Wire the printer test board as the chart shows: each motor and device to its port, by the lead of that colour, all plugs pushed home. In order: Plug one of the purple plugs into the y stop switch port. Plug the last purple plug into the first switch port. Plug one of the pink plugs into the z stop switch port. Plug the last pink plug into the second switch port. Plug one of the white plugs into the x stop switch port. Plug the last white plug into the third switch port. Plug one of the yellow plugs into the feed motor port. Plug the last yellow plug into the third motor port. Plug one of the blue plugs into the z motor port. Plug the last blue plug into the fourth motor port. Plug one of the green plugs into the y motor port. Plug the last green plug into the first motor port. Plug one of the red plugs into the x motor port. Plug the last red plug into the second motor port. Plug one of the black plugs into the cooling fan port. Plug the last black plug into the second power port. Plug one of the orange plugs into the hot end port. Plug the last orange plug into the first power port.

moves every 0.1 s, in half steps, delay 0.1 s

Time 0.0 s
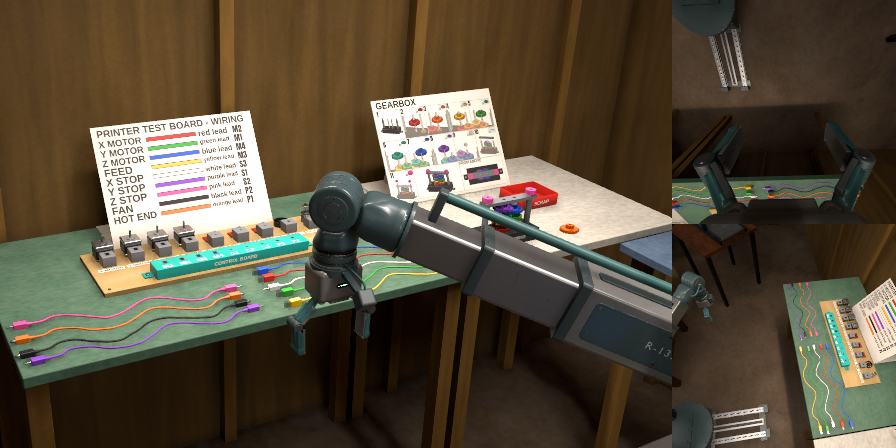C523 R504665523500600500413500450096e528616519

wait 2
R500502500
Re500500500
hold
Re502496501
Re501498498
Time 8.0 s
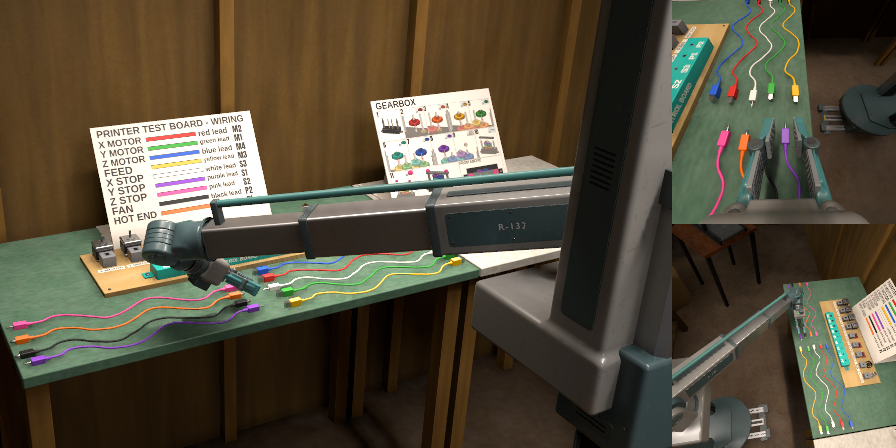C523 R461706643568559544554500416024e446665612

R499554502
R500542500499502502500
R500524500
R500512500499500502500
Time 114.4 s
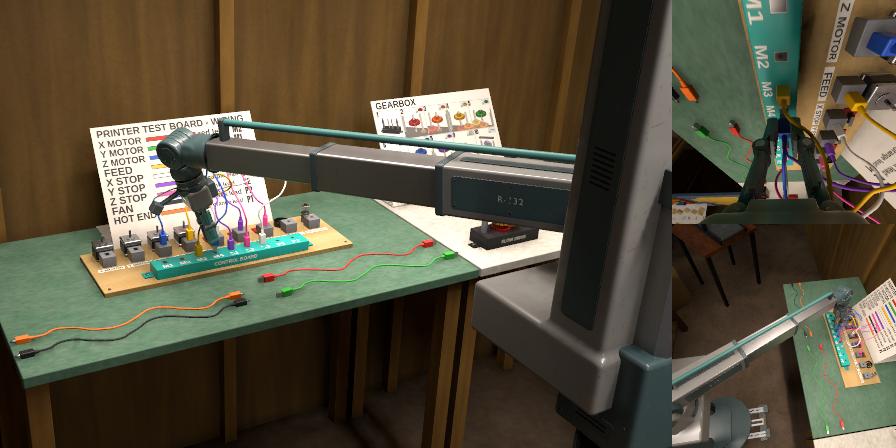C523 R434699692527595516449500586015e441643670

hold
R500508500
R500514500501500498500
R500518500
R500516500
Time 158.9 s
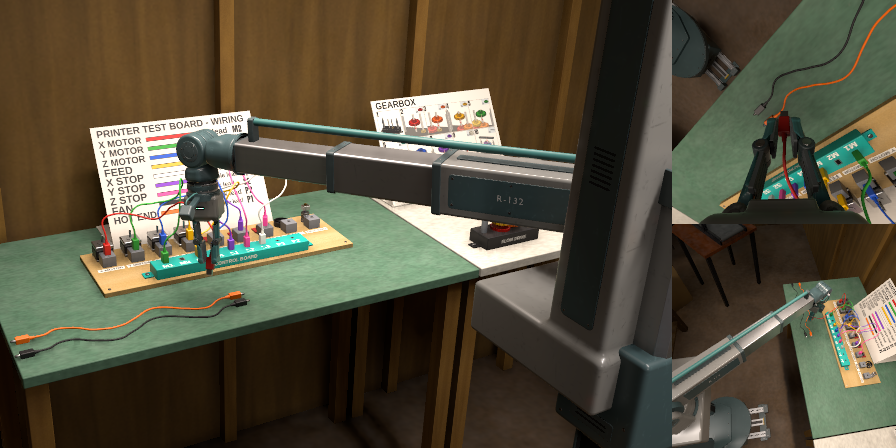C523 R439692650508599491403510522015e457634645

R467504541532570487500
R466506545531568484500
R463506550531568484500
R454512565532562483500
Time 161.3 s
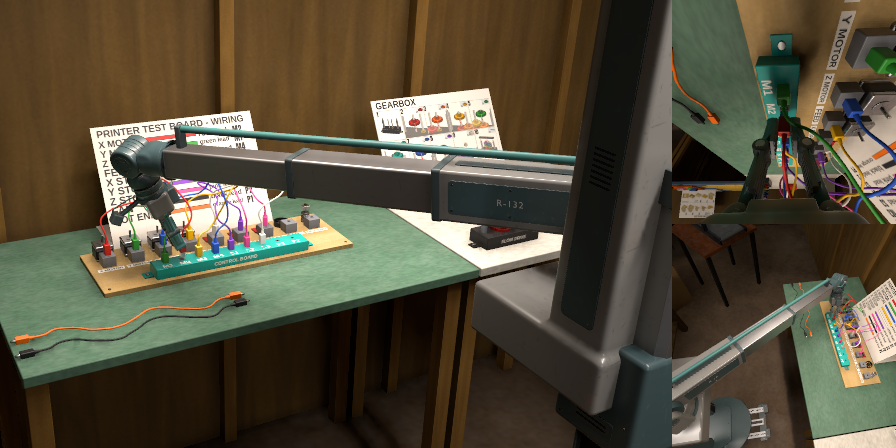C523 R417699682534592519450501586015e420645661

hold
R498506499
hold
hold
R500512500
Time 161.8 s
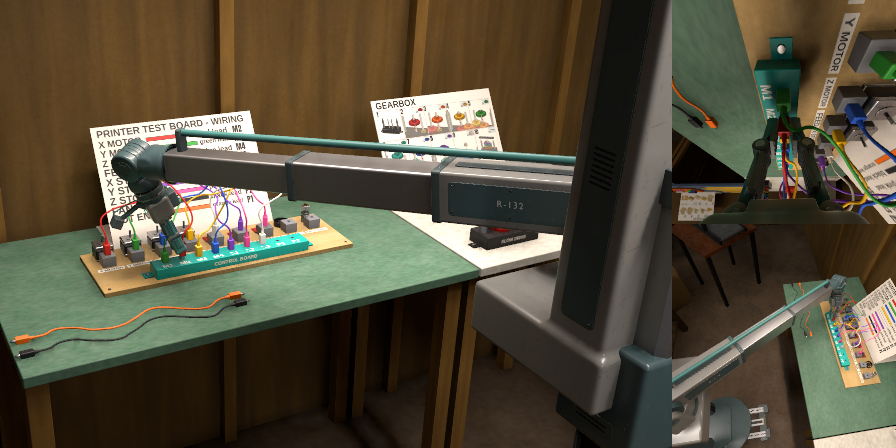C523 R417702682534592518450501586015e420647661

R500520500
R500528500
R498530499
hold
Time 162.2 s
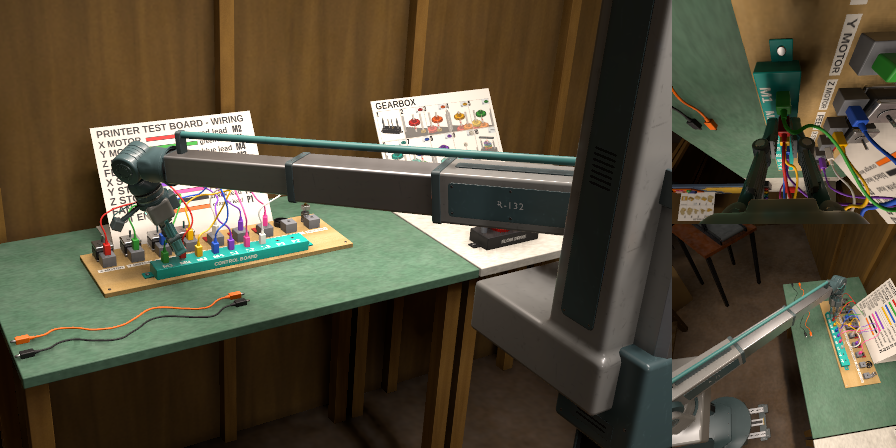C523 R417703682534592519450501586015e420648661

hold
R500512500
R500506500
R500502500
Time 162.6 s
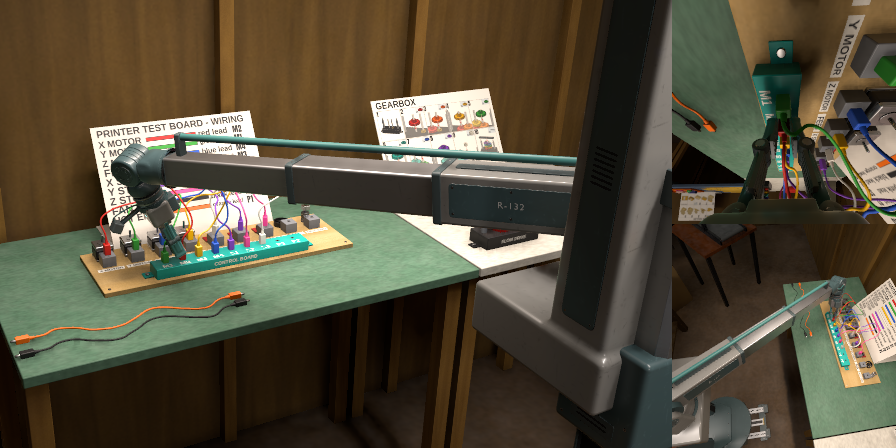C523 R417704682534592519450501586015e420649660

R500500500
R500498500
hold
hold
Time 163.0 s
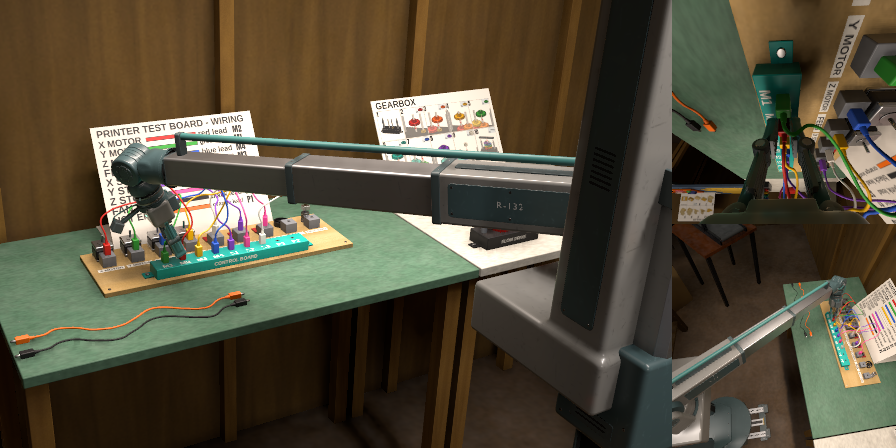C523 R417704682534592518450501586015e420649661

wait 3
R500498500500500500514
R500498500500500500508
hold
hold
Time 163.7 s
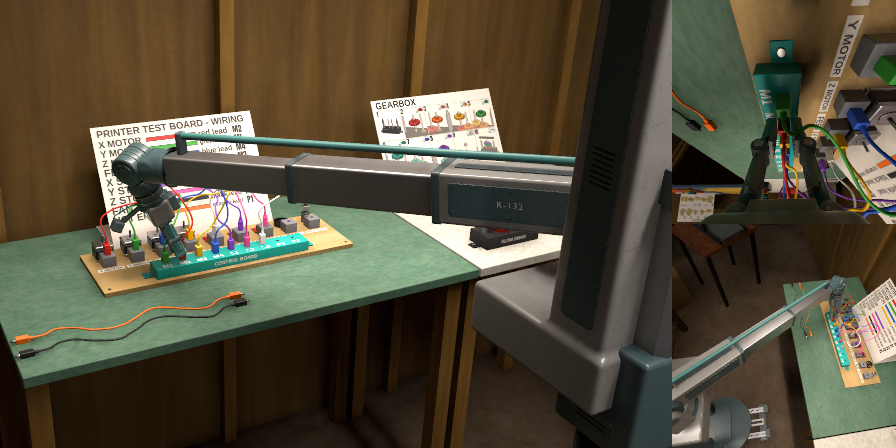C523 R417704682533592518450501586022e420648661

R496492500
R487472494
R486448477
R493428448
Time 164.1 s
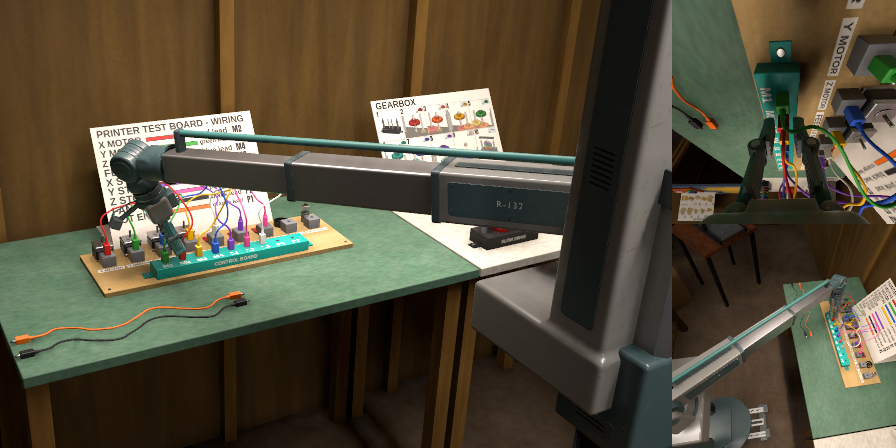C523 R416701681533592518450501586023e420647661

R511424417497494501500
R531436392493484500500
R543456392485468502500
R544478417476452504500
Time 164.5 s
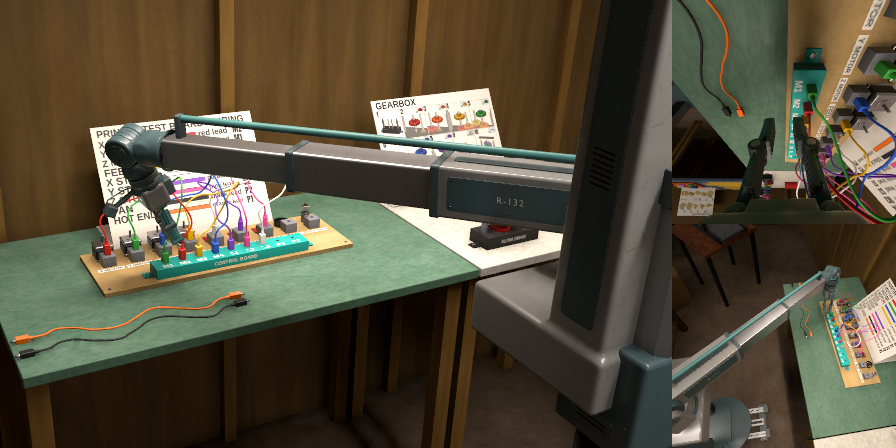C523 R418689666532593518445503583023e421635649

R537492445469440504500
R529502469466432505500
R525506480465430506500
R523508486465430506500
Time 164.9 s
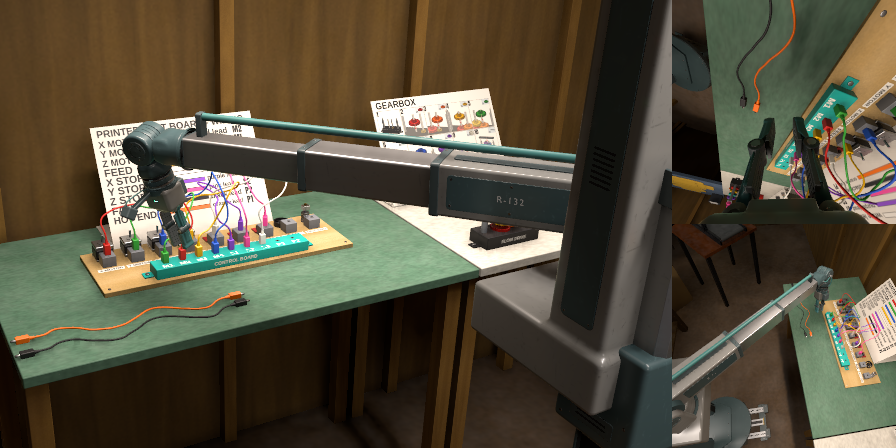C523 R425687657524596511418514556023e433631641

R523508491465430506500
R523508491463430505500
R523510491463430505500
R524510489463430505500
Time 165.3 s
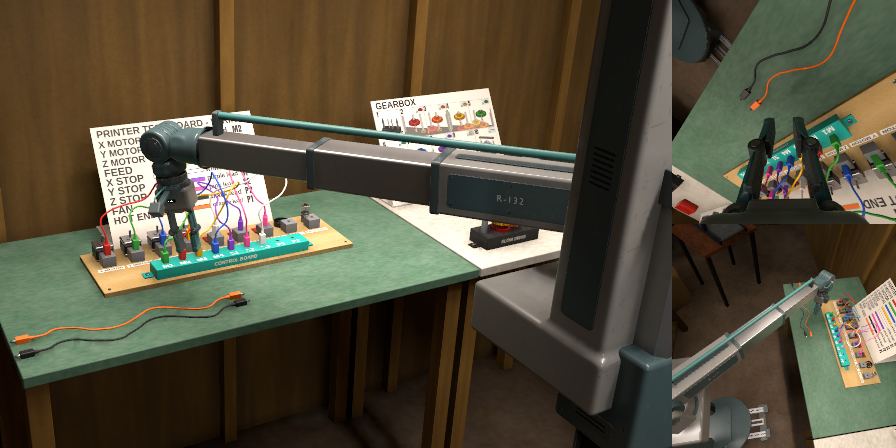C523 R429689655519598499403519513023e440631644

R525510490465430503500
R527510491467428500500
R527512491467428496500
R527514491470428491500
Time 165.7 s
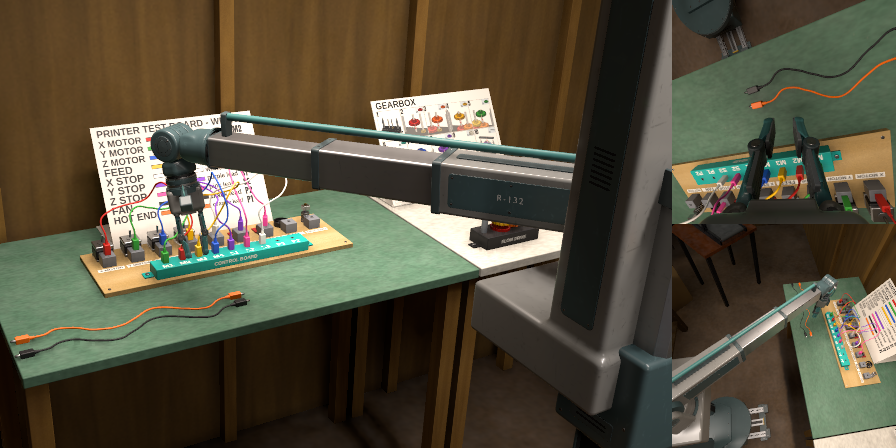C523 R433690653520597486407515467023e444633649

R528514489473428487500
R530514491475428484500
R530514491477428480500
R530516491481426478500
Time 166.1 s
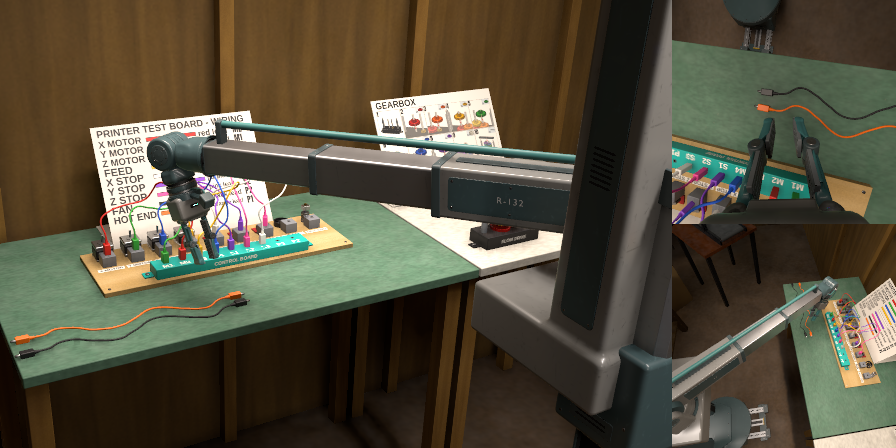C523 R438693651535592483431512428023e441638651

R529518492483426478500
R530518493490426479500
R530518493494428480500
R530518493497428479500
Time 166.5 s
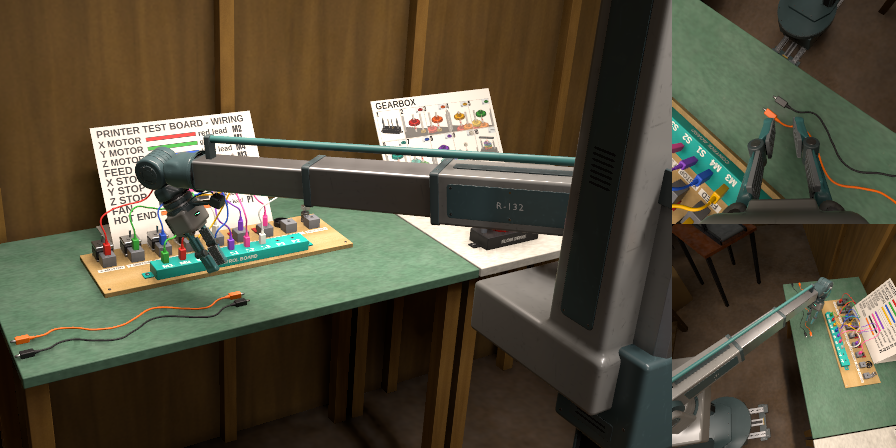C523 R443696650552585494471511405023e437644645

R530520493496428476500
R530522493495428471500
R529520495497430465500
R528518494497432460500
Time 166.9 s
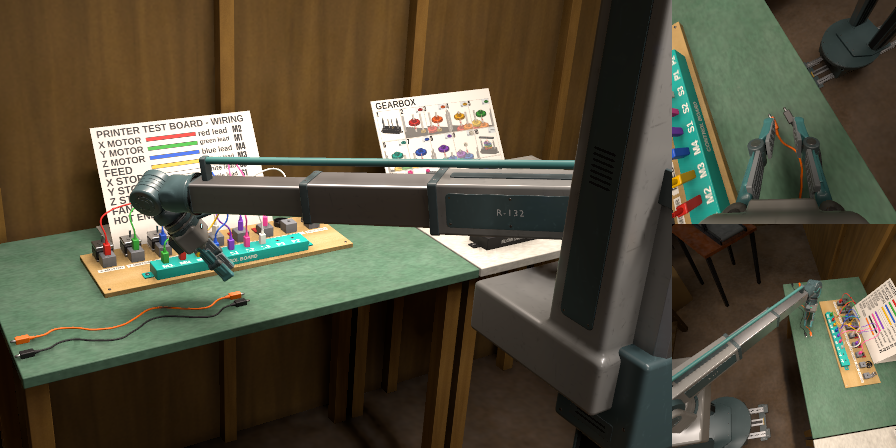C523 R449700649562577517516509402023e437651632

R525516495500438460500
R519512496501450465500
R513508499502466475500
hold
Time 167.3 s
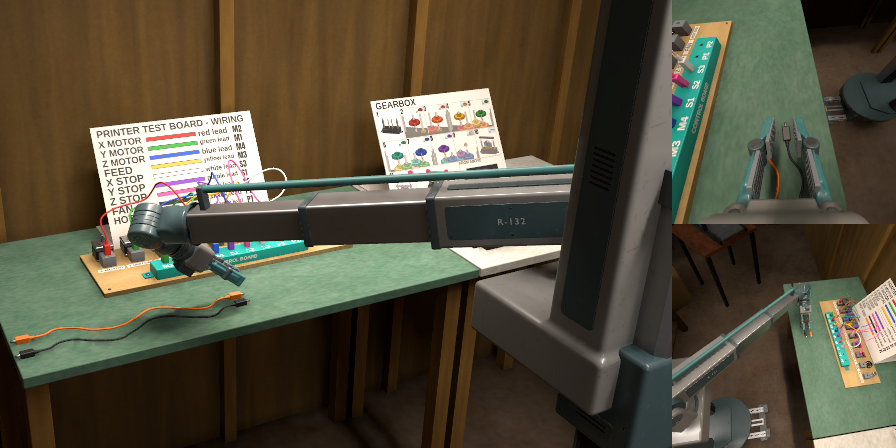C523 R453702648568562540551501414023e438661619

R503500499502494494500
hold
hold
hold
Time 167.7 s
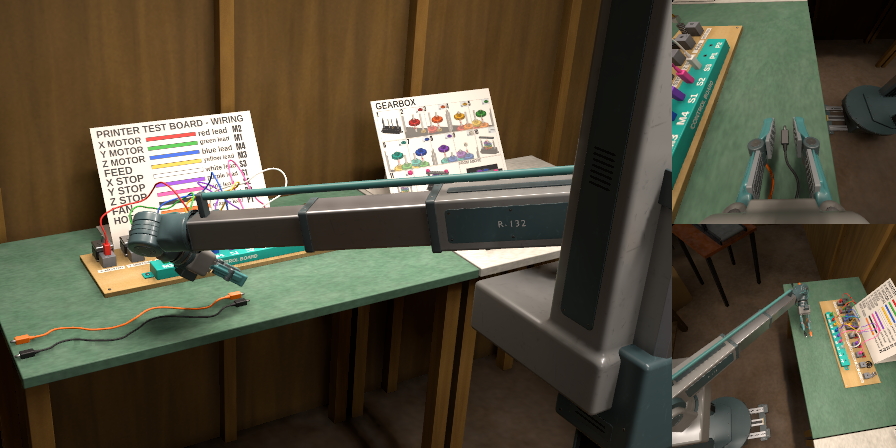C523 R454702648568558544555500416023e438664616

R500518500
R502534501501500503500
R502552501
R503556502
R502552501
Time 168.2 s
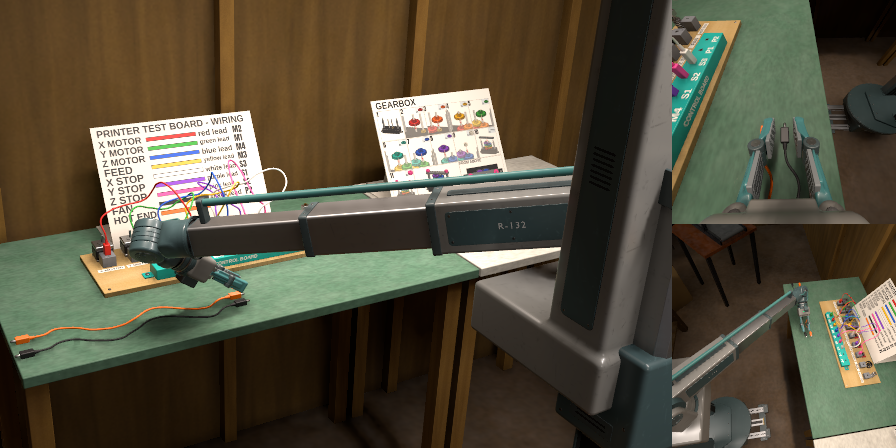C523 R454707648568559544555500416023e439668616

R502540501
R500524500
hold
hold
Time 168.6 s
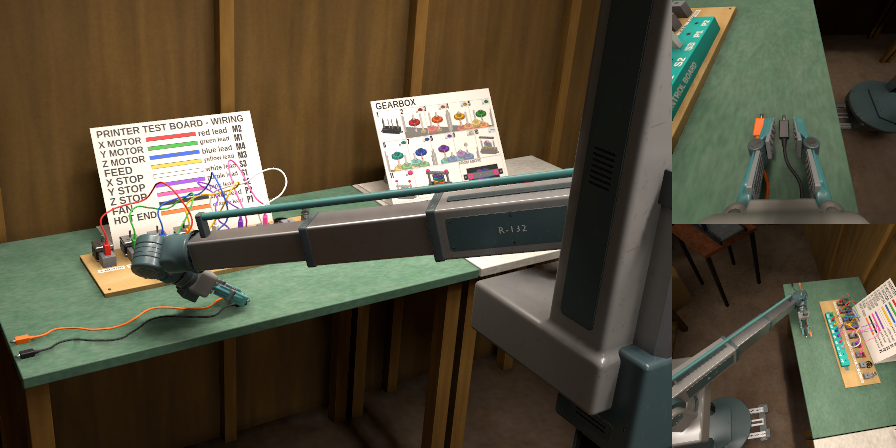C523 R454715648568559544555500416023e439675616

hold
R500500500500500500477
hold
hold
hold
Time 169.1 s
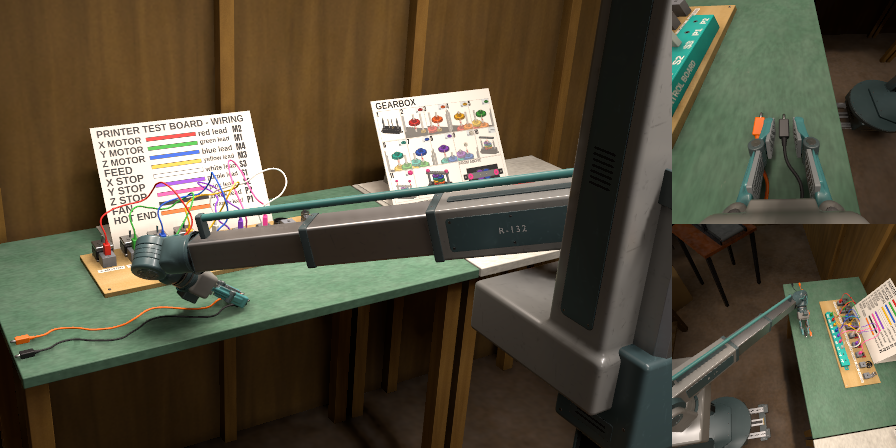C523 R454715648567559544555501416020e439675616

hold
hold
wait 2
R503478502498500503500
R512456508494500510500
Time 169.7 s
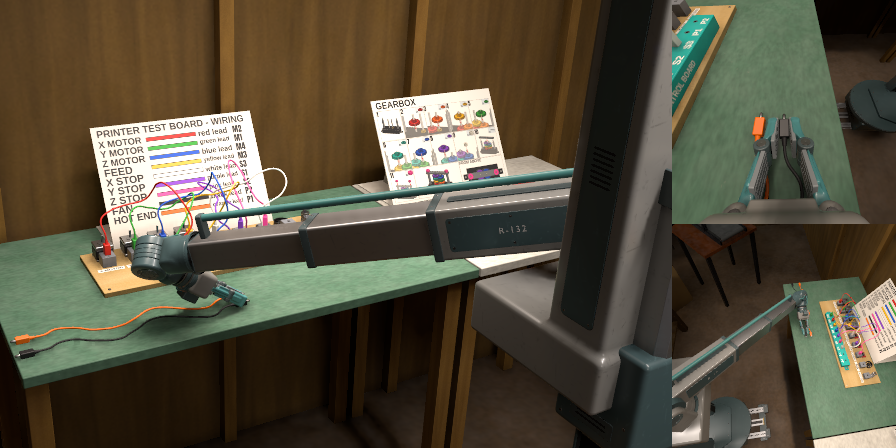C523 R454715648568559544555500416013e439675616

R534450524482502529500
R558458539471504545500
R572466551464506560500
R577468554461506565500
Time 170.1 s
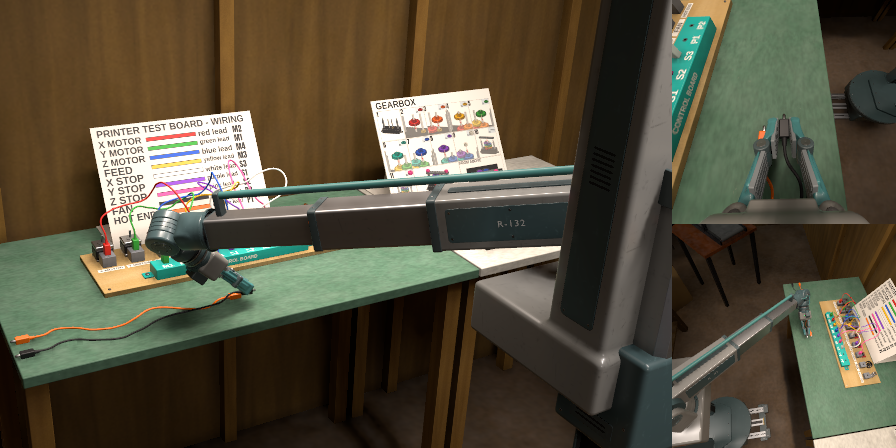C523 R459708652559572538554500416013e449662622

R578468557461506568500
R578470560461506568500
R579470570463510569500
R580472580466512568500
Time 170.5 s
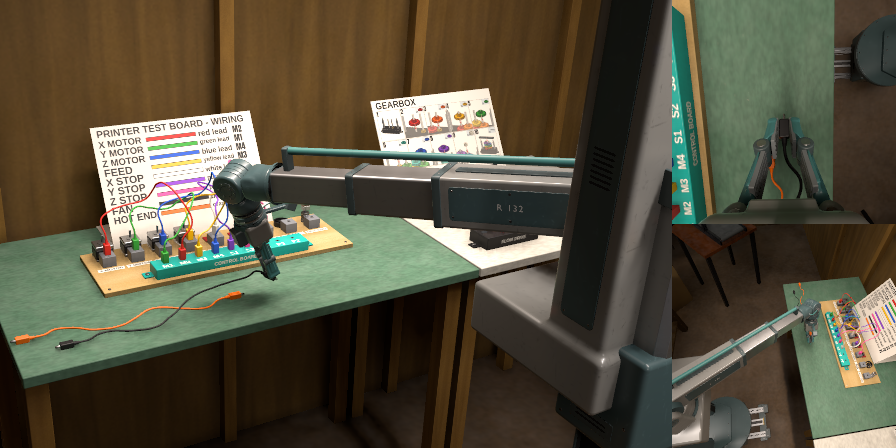C523 R473703662526595516550501413013e480645641

R580476598469518568500
R580482613472524565500
R578486623476528563500
R576488630478530560500
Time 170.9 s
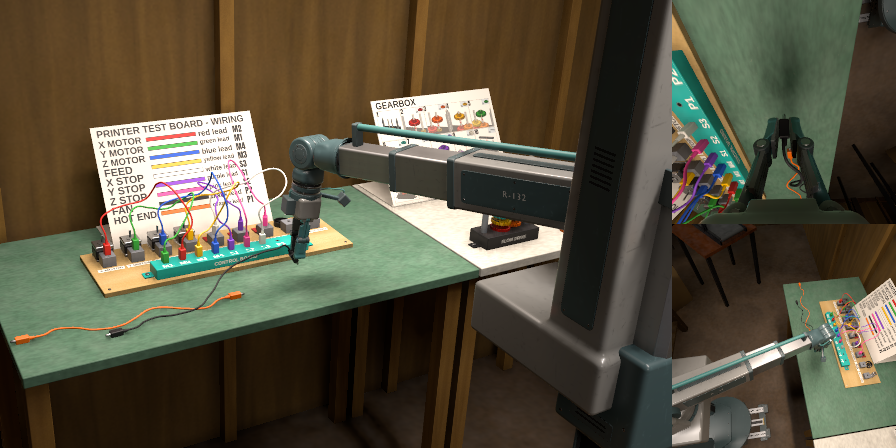C523 R487698678485599495541502409013e514639664

R566490635482532555500
R548492640485534550500
R508496643488536537500
R469502642492536523500
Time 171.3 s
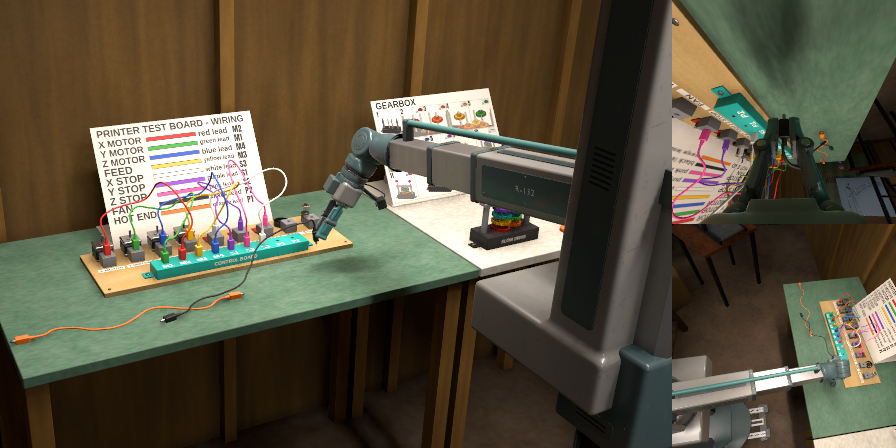C523 R499697701451587490522501402013e540644686

R438510638496532510500
R425516632500524504500
R428520620502514501500
R437522607
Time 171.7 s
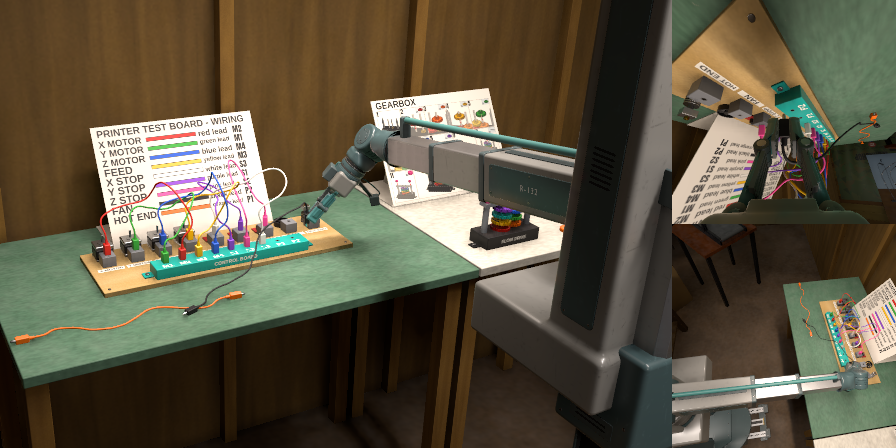C523 R491698726441581498503499400013e537648706

R450518582
R465514558
R482508531
R491502513
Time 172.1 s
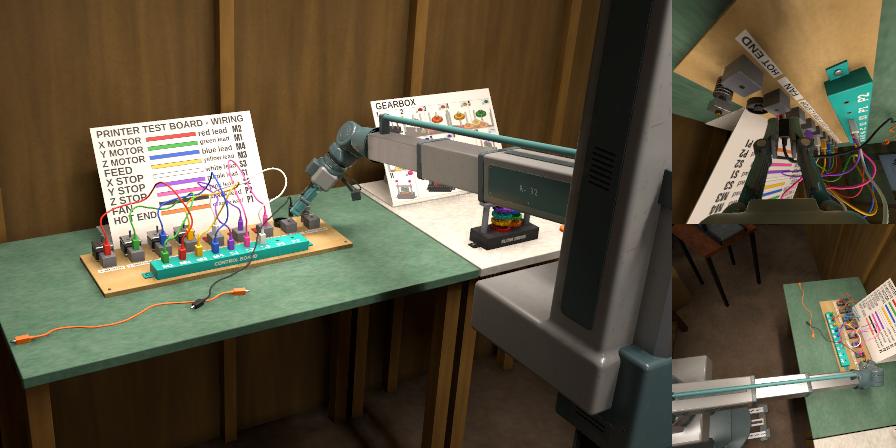C523 R481701742441581500500499400013e527651721

R498500503
hold
hold
R501506498498502499500
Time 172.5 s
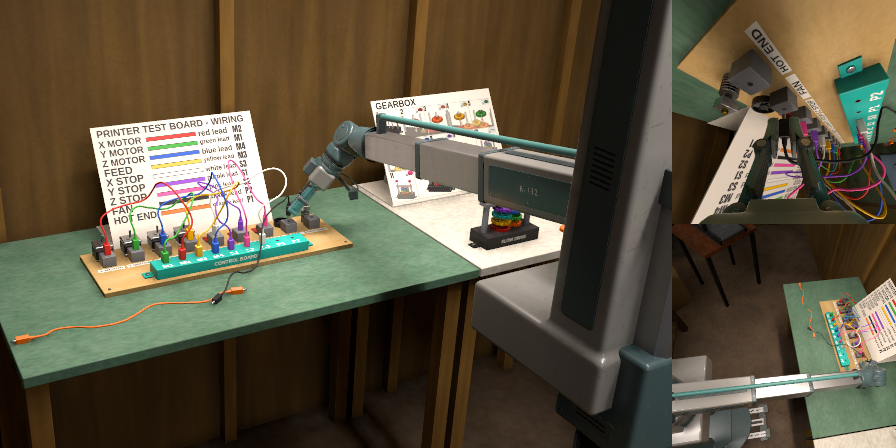C523 R480701744441581500500500400013e526652723

R501514498
R501518498
R500516500
R498510499
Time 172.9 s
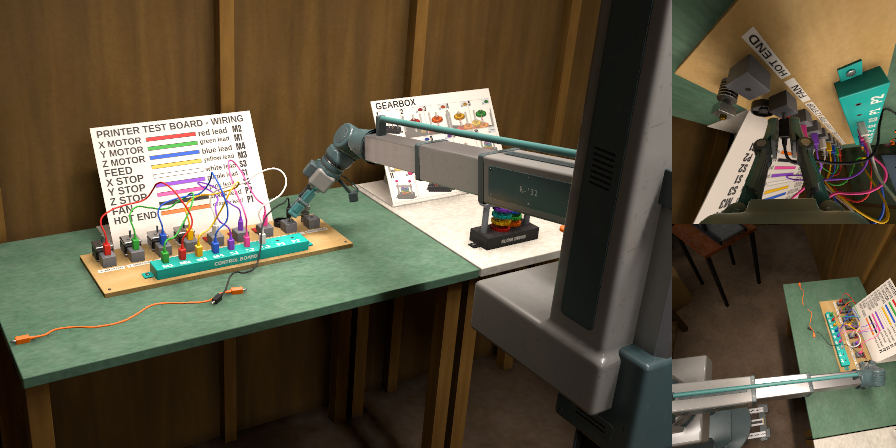C523 R480703744441581500499499400013e526653722

hold
hold
hold
R498510499
R498516499
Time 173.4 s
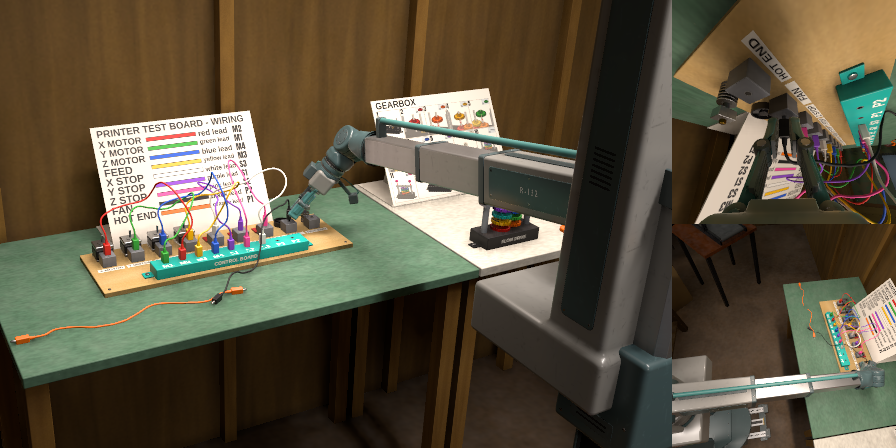C523 R480704744441581500499499400013e526654722

R498522499
R498526499
hold
hold
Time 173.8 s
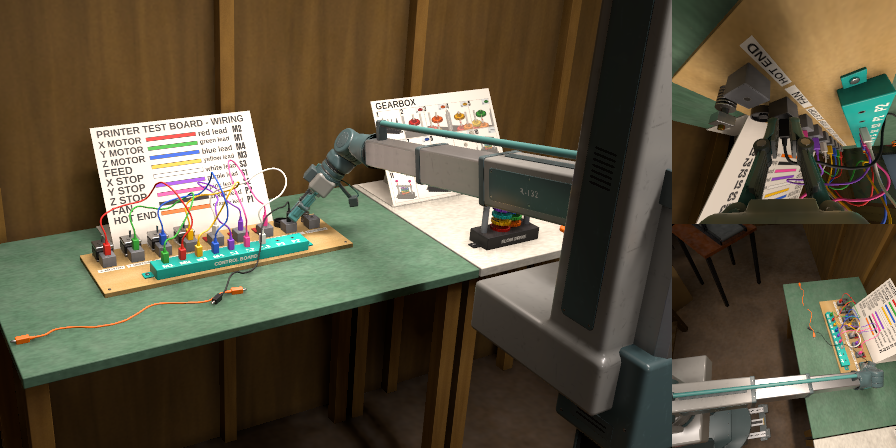C523 R480706744440580500499499400013e527656722

R498510499
R498504499
R498500499
R498498499
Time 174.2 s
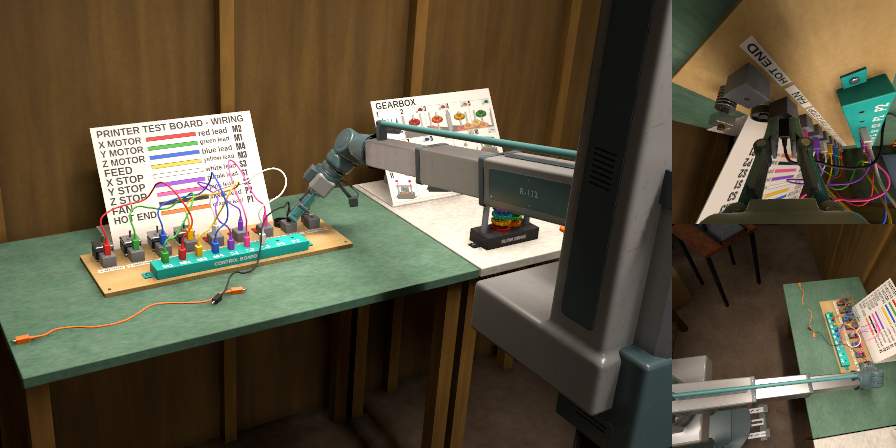C523 R480706744441580500499499400013e527656722

hold
hold
R498498499500500500514
R498498499500500500508
hold
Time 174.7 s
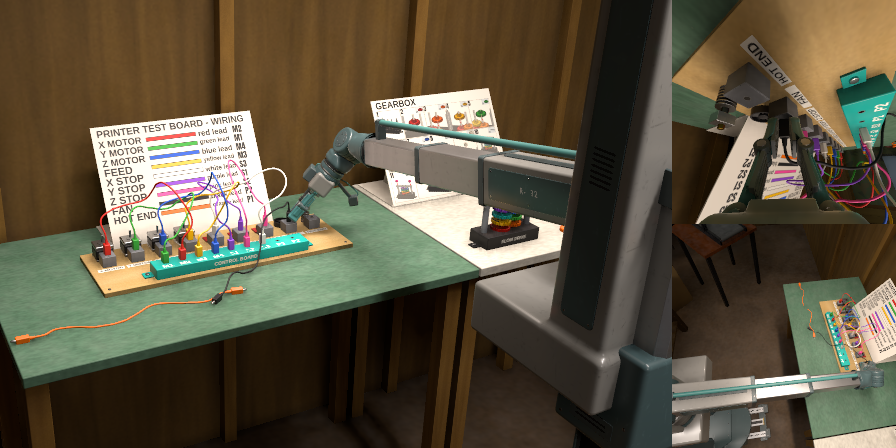C523 R480706744441581500499499400013e526655722

hold
hold
hold
R507492500
R519476500
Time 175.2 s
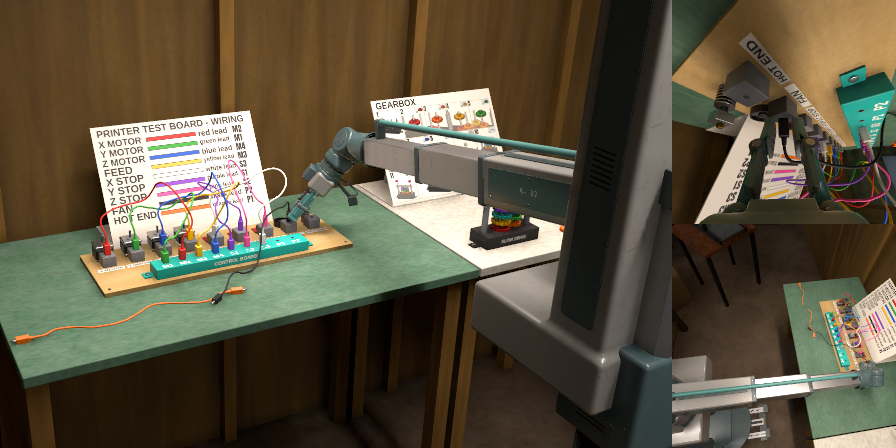C523 R480705743441581500499499400021e526655722

R538450500
R557422501
R572402491
R578390474
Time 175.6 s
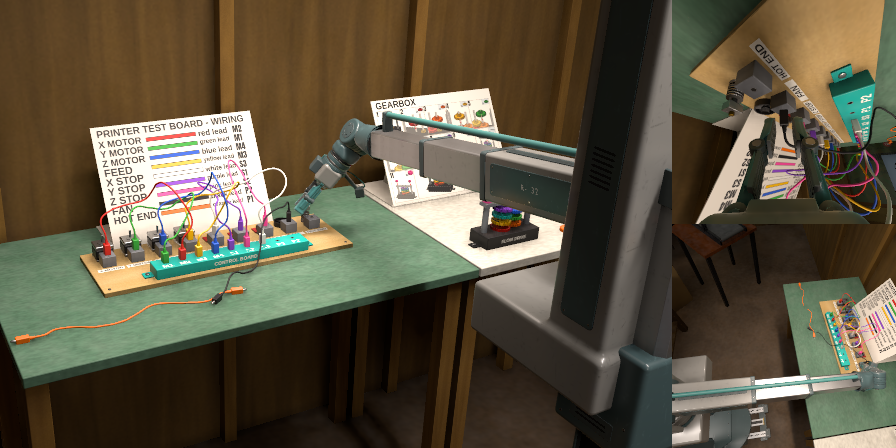C523 R486698744441581500499499400021e531648722

R569400440500500500503
R552422400
R532448368
R518464353498502499500
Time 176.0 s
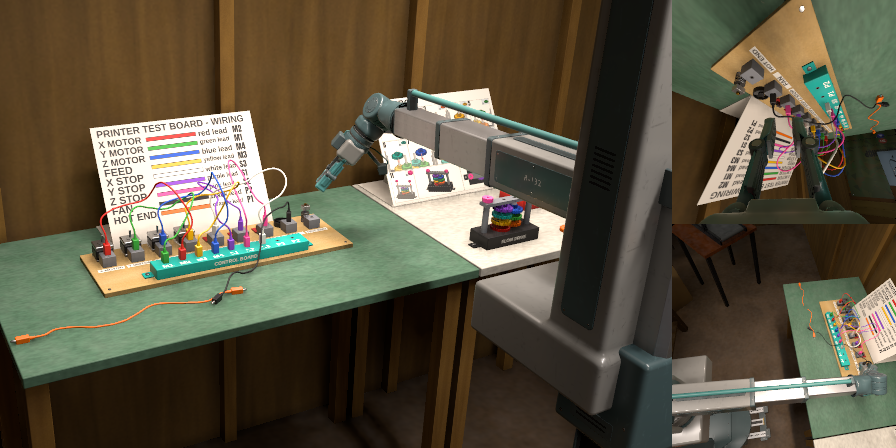C523 R498680735441581500499499400023e543633712

R501480354494512491500
R481494359487530482500
R462510378482546472500
R449522401479556465500
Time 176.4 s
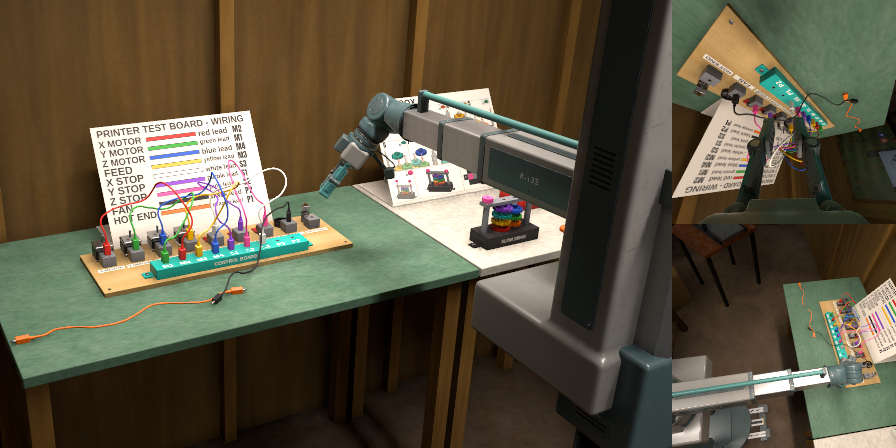C523 R499676709445584502491497400024e544627687

R444528424479562463500
R440532438477564462500
R438532444475564461500
R438534444474564462500
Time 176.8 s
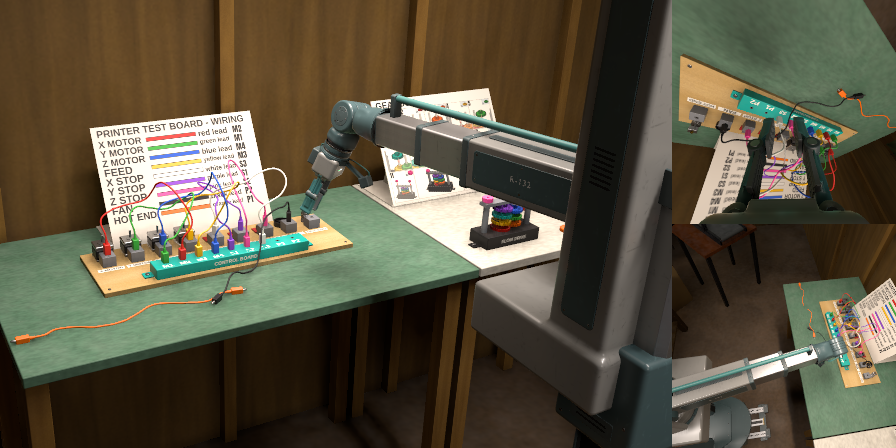C523 R490680693466594507455490411024e526626671

R437534443470564464500
R433534441469564466500
R430534439466564471500
R428536438464566475500
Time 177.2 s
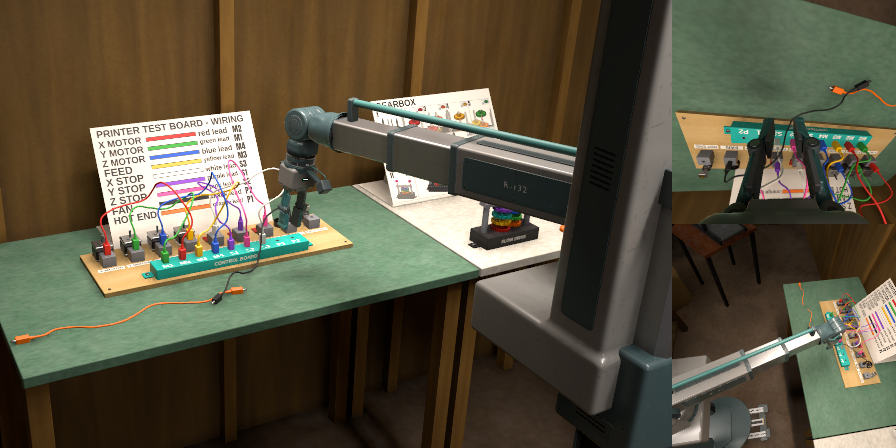C523 R478686683489599499423491437024e503629668

R426536434462566478500
R426536434459564483500
R423538432455564488500
R422538433455564493500
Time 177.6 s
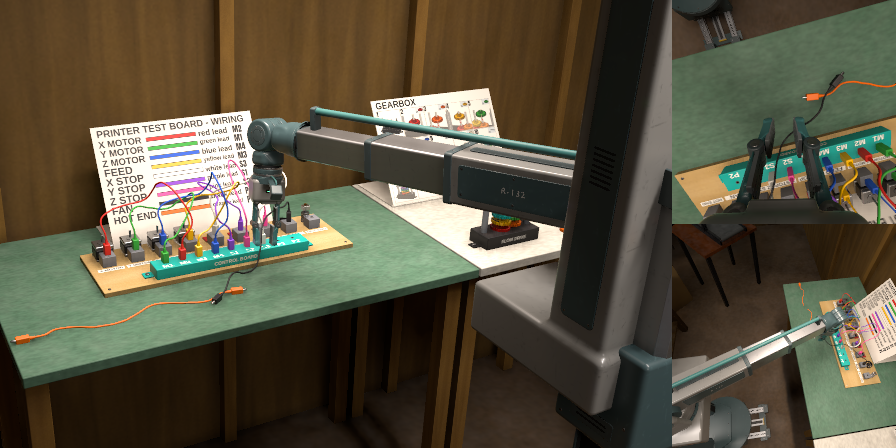C523 R465693672499598479404493474024e486635669

R422536433456564495500
R422534436457562496500
R433528445463554498500
R449524458471542498500
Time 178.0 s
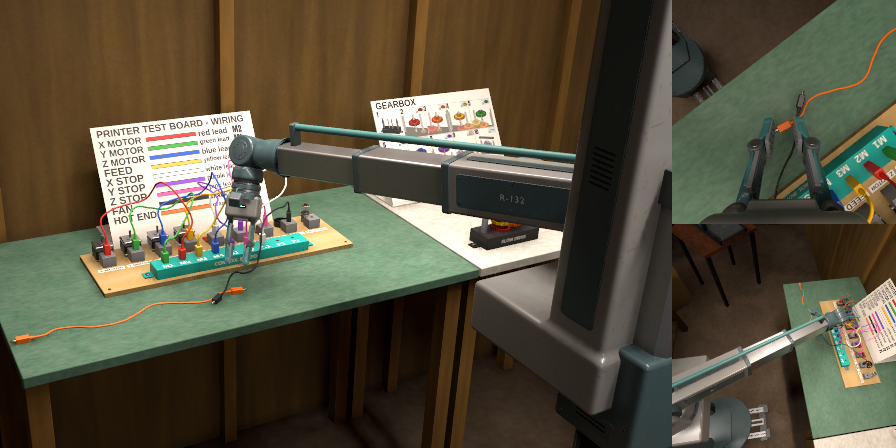C523 R452699660490589455401496514024e477645671

R467514474481528500500
R483508486
R493502496496506502500
hold
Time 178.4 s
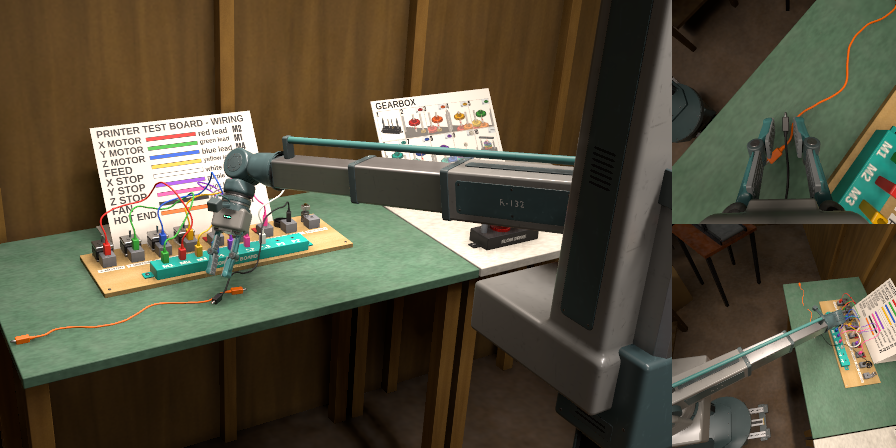C523 R444702654481582447406500534024e475651670

hold
hold
R502516501493506503500
R503532502487512506500
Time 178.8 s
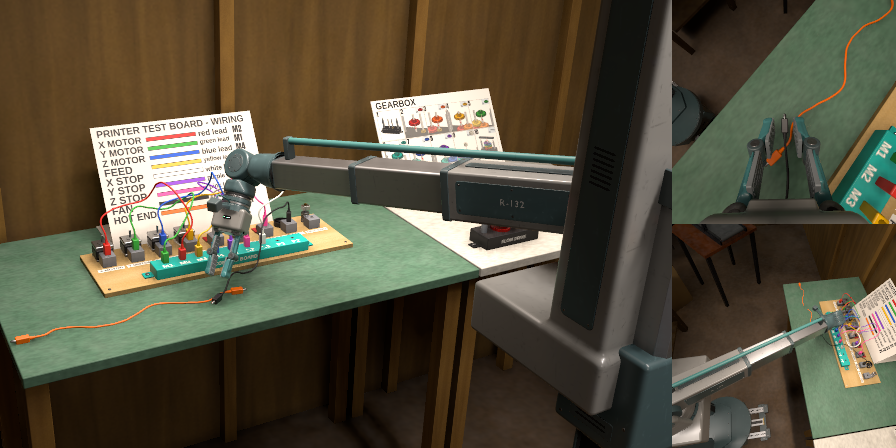C523 R444702654480582446406500534024e475652670

R505548503480518509500
R502554504480520509500
R503552502486514507500
R502542501
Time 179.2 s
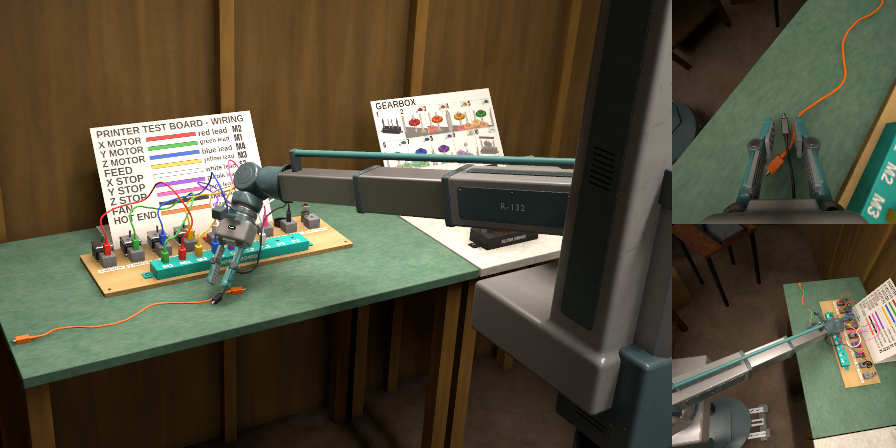C523 R445709654472576441410500543024e480661673

R502524501
R500510500
hold
R500502500500500500476
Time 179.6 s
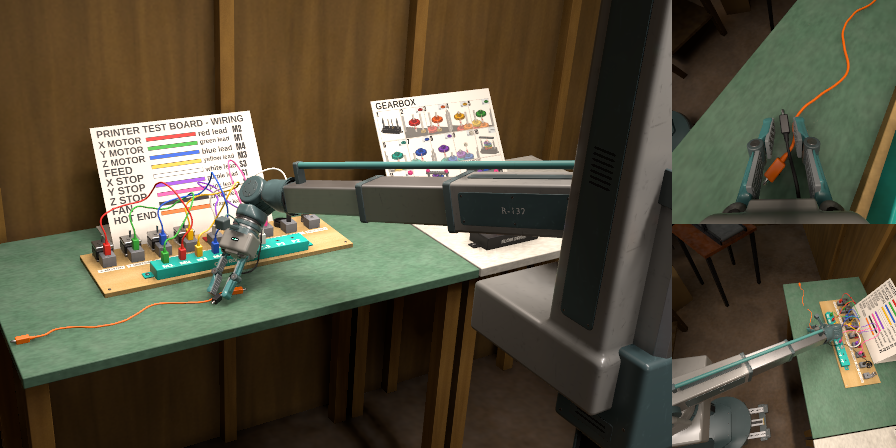C523 R445715655469573439411500545024e482667674

hold
R500500500
hold
hold
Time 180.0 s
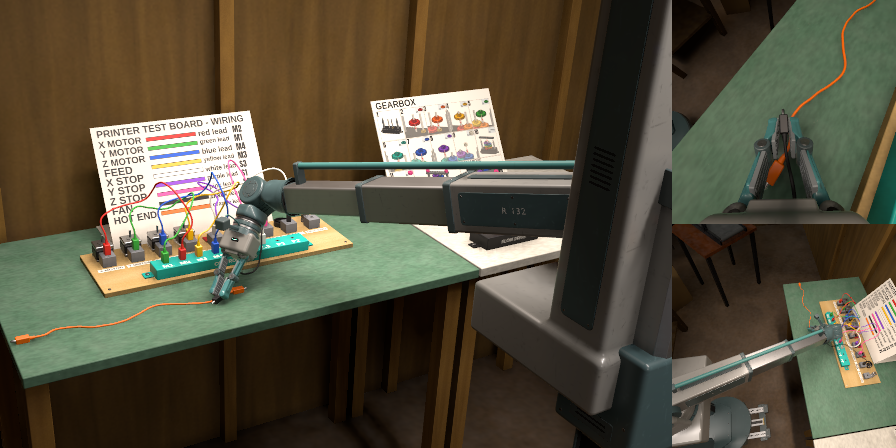C523 R445715655469573439411500545012e482667674

hold
hold
hold
R502478501501500498500
R511458505503496499500
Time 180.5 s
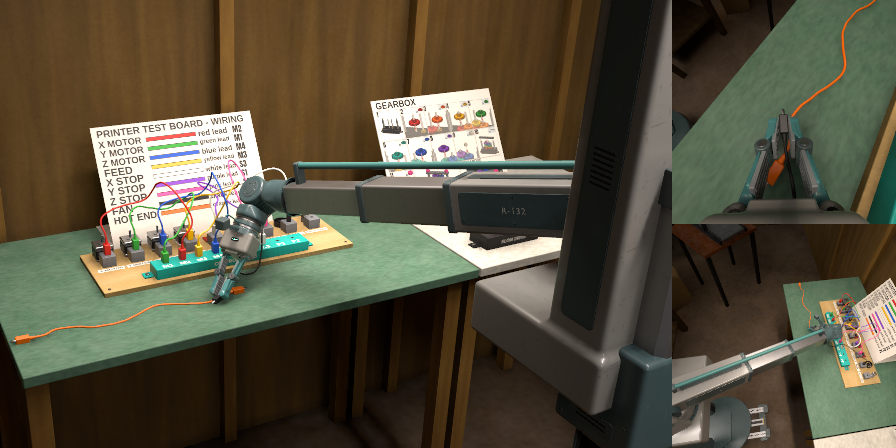C523 R445715655469573439411500545011e482667674

R548448519513482499500
R588452533520466499500
R618458545527452498500
R633462552532446499500
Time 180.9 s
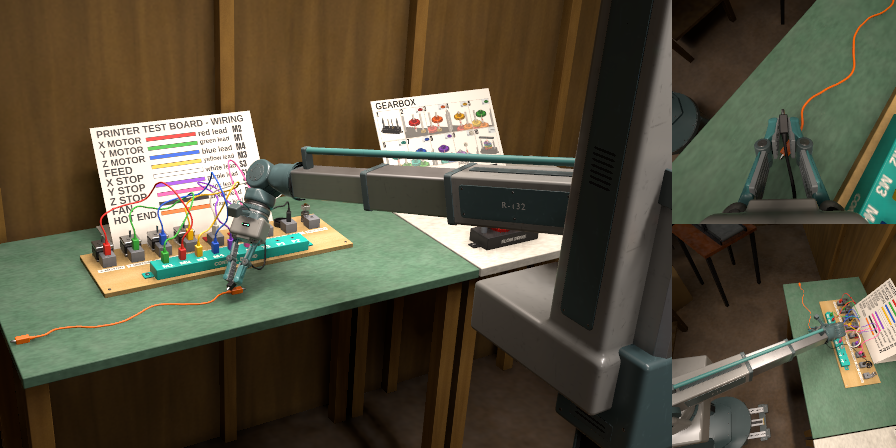C523 R455706658477578442406497534011e485659675

R638464555534444498500
R638466555535442497500
R639464558534442495500
R635466556535444497500
